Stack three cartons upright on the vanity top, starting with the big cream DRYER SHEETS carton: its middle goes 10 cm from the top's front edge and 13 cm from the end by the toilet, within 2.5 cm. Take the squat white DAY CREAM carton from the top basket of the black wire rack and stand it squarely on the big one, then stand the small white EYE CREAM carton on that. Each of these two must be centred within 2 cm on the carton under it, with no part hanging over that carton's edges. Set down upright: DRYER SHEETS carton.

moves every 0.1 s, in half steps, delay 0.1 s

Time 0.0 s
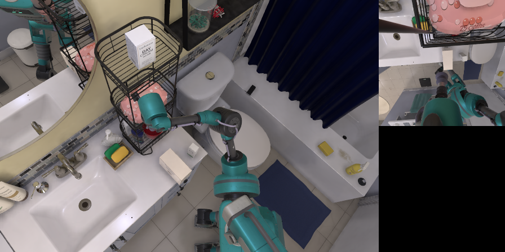C565 R489716345499600505559496581040e553704350

hold
R502506500500500504500
R506514499501498510500
R510526497504494518500
R511538495505492526500
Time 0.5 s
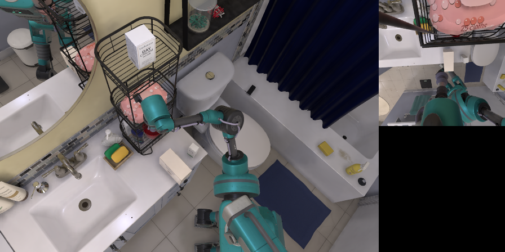C565 R490719345492599507557499582040e558706355

R511548493504490532500
R509556491504490536500
R504558487507490537500
R498560484507490537500
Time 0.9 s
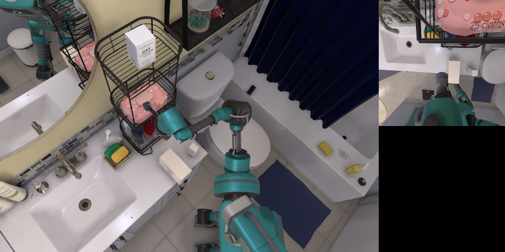C565 R492731343465593510550509586040e569716368

R492564481506490535500
R483566480506488535500
R475568477506488535500
R466572472504490536500
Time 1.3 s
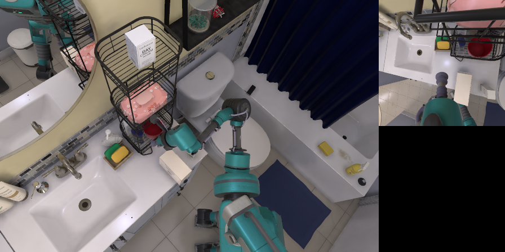C565 R489745338440579511539517591040e571729377

R456576469504490536500
R446576468506488533500
R456560473505488526500
R476538483504492516500
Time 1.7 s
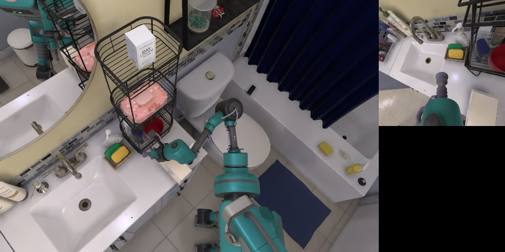C565 R479761332423563507526521594040e565738380

R483524480503492510500e498460484
R491520489503492506500e523398457
R496518502503496506500e525416461
R497518504503496506500e506472485
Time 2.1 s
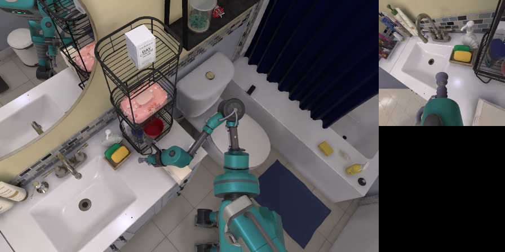C565 R476765329419558505521520596040e568724373

R494522499500494504500e492506503
R495526493502492504500e490504501
R509538493508482499500e502474484
R526544495511472495500e519452471
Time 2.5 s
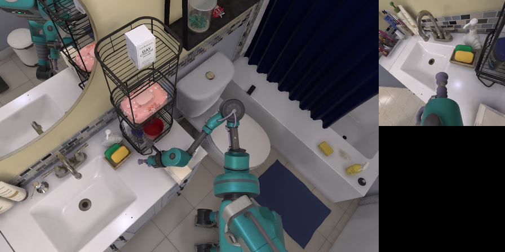C565 R476772328417556500512518598040e567722372

R543538503510468487500e533438460
R553530507512468480500e542436452
R560520513511472476500e546442450
R564514514511474474500e548448448
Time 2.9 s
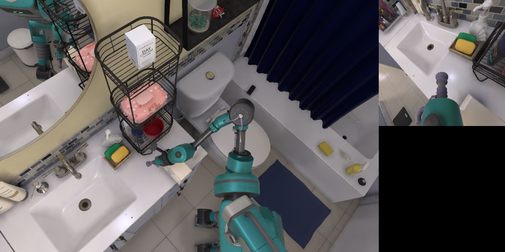C565 R487779330427567487491509599040e575710363

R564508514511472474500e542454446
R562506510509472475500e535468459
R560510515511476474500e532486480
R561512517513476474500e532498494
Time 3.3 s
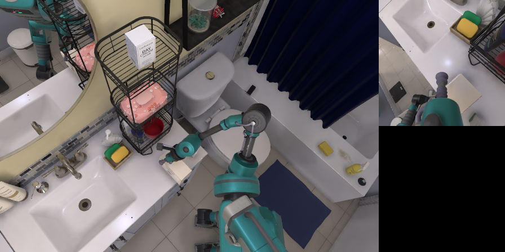C565 R502781332444580480473504596040e584703355

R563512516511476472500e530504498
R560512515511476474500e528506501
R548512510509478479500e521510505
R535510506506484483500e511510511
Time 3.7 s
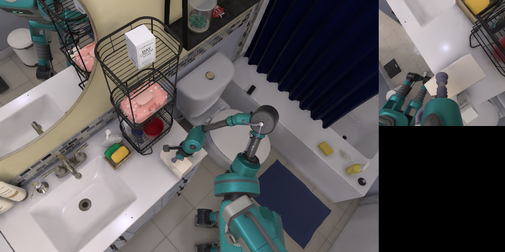C565 R515783336463591479457503590040e591705355

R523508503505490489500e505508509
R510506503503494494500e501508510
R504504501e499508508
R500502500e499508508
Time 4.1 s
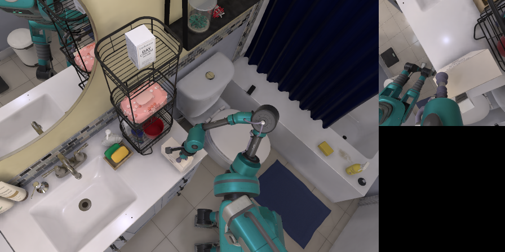C565 R518785336469593480453504588040e592706357

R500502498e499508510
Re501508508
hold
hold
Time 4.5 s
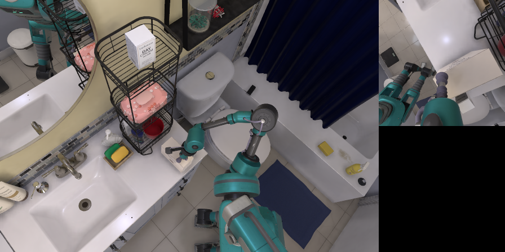C565 R518785336469593480453504588040e592708358

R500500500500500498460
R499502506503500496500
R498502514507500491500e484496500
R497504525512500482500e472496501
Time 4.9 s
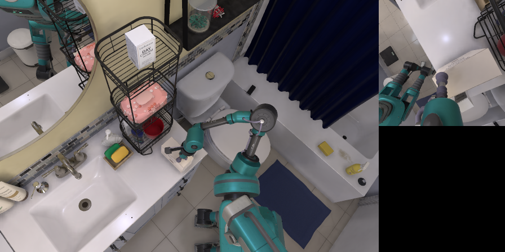C565 R518785338473595482453503588000e590707358

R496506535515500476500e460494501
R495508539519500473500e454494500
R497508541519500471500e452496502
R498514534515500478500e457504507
